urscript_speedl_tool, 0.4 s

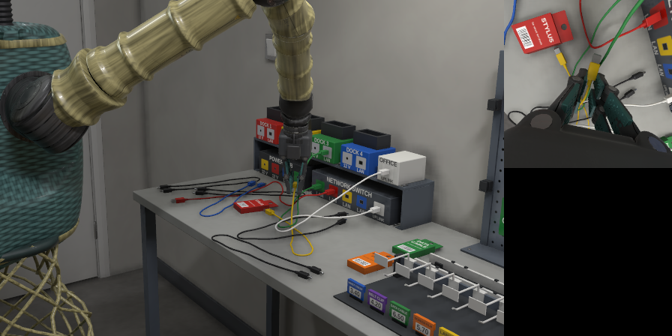R 115 516 1665, 2 99 16, 99 1 -17, 14. Base. Camera 1413, 0 27 96, 100 0 0

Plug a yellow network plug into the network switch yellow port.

speedl(in_tool([0.078, 0.115, 0.028, -0.23, 0.09, 1.19]), a=5)
rq_move(255)
set_base([0.000, 0.000, 0.000])
